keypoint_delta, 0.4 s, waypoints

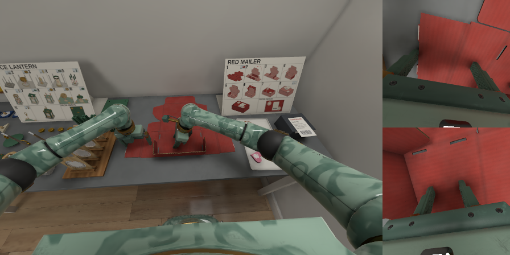R -79 555 329, -38 93 -2, -5 0 100, 51. L -266 559 319, 2 100 0, 100 -2 7, 110. Base. Head -3 53. Camera 572, 0 80 60, 100 0 0

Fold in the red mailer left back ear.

R499508500501501499501501499 L502492501506497499506503502 B500500500
